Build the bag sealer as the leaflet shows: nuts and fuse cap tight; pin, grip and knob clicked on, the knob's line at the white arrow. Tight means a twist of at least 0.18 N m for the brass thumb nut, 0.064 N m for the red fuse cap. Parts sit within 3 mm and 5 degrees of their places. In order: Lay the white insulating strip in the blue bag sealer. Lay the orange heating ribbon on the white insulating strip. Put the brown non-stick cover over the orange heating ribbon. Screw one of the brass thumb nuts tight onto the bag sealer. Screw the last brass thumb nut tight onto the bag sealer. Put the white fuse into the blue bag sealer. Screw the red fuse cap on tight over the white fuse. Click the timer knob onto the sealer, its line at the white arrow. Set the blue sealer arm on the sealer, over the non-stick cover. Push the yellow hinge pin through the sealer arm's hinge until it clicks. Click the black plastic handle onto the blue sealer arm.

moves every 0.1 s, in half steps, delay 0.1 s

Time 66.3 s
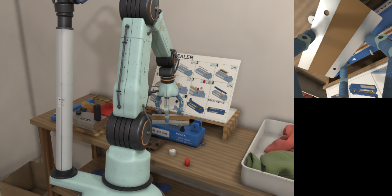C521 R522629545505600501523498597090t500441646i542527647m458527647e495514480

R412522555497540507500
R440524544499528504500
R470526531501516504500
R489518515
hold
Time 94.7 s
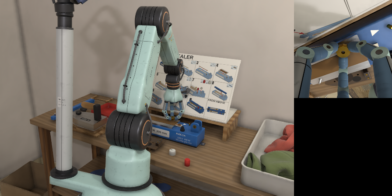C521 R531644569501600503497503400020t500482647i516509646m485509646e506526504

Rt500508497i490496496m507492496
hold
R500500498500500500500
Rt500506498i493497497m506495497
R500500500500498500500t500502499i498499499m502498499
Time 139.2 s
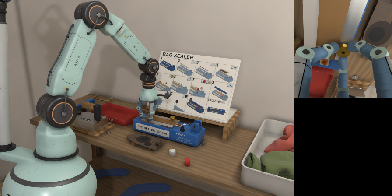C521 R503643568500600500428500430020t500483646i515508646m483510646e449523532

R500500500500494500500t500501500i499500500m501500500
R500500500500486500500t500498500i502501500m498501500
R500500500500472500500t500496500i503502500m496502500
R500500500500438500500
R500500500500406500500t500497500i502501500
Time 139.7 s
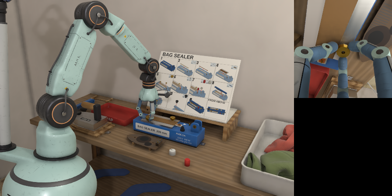C521 R503643568500600500442500419026t500480646i518510647m480511647e449523532

R500500502500392500500t500498500i502501500m500501500
R498500502500388500500t500498500i502501500
R498500500500388500500
R498500500500388500500i501501500
R498500500500388502500t500499500
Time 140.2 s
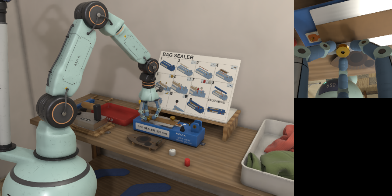C521 R502643569500600500539500408031t500477646i520511647m479512646e448523533

R498500500500388502500
R500500500502388500500
R500500500502388500500
R500500500500388500500
R498500498500388500500
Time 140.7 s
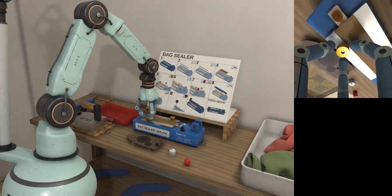C521 R502643569500600500599500489032t500476646i521512647m479512646e448523532

R498500498500388500500
R500500498500388500500
R500500500500388500500
R500500500500388500500
R500500498500388500500
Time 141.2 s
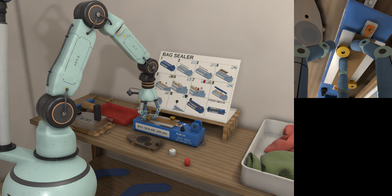C521 R502643569500600500558500582032t500476646i521512647m479512646e448523532

R502500498500388500500
R502500500500388500500
R502500500500388500500
R502500498500388500500
R502500498500388500500
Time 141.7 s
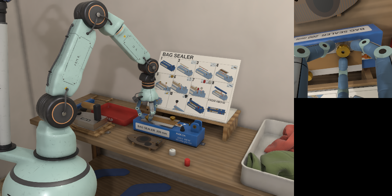C521 R502643568500600500457500590032t500476646i521512647m479512646e448523532

R502500500500388500500
R502500502500388500500
R500500502500388500500
R500500500500392500500
R500500500500408500500
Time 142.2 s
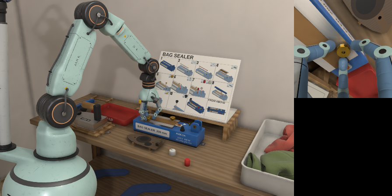C521 R502643568500600500400500508032t500476646i521512647m479512646e448523532

R500500500500428500500
R500500500500460500500
hold
R500500500500498500500
hold
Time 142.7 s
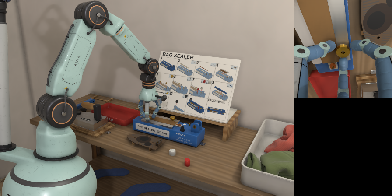C521 R502643568500600500407500464032t500476646i521512647m479512646e448523532

hold
R500500500500504500500t500504500i495498500m504497500
R500500500500506500500
R500500500500508500500i495498500m504497500
R500500500500510500500t500504501i495497500m500499500
R500500500500520500500t500504501i495497500m500500499
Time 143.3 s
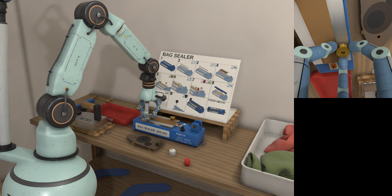C521 R502643568500600500405500468024t500480646i517510647m482511647e448523532

R500500500500536500500t500504500i500500499
R500500500500568500500t500502498i495498497m506497498
R500502500500596500500t500506496i490495494m511493495
R498500498500608500500t500510495i484492492m515490493
R498500498500612500500m514491493
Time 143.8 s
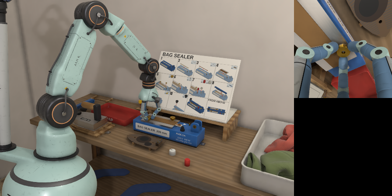C521 R502644568500600500402500518021t500482646i516509647m483511646e448523532

R500500500500612500500
R500500500498610500500
R500500500498610500500
R498500500500612500500
R498500502500612498500
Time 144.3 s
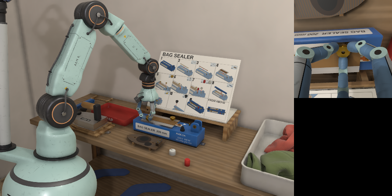C521 R502644568500600500467500594020t500483646i515508646m483510646e448523532

R500500502500612500500
R500500502500612500500
R500500502500612500500t500510495i484494493m513492494
R500500502500614500500
R500500502500614500500
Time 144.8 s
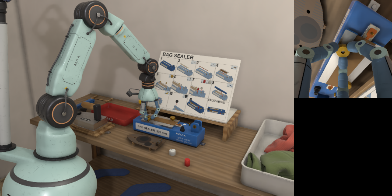C521 R502644569500600500565500576020t500483646i515508646m483510646e448523532

R502500502500612500500
R502500500500610500500
R502500500500612500500
R502500500500612500500
R502500500500612500500
